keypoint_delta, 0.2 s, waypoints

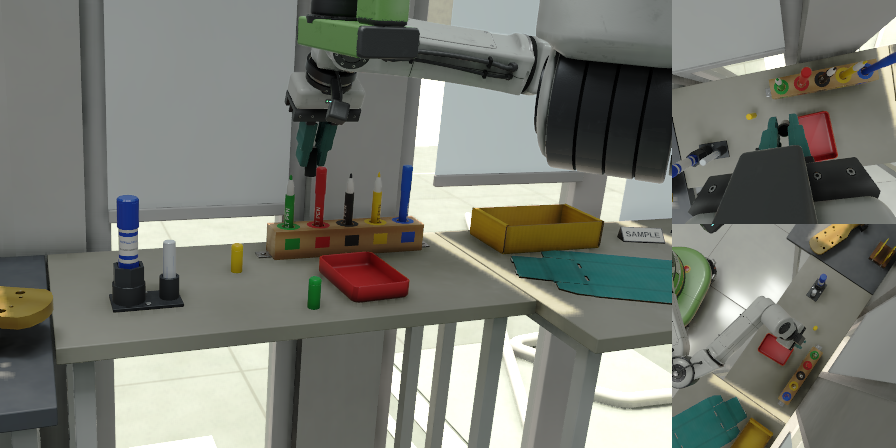R -20 240 1100, -15 91 39, 93 0 36, 16. Camera 420, 2 30 95, 100 -7 0

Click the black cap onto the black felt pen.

R530499549515499507486499496
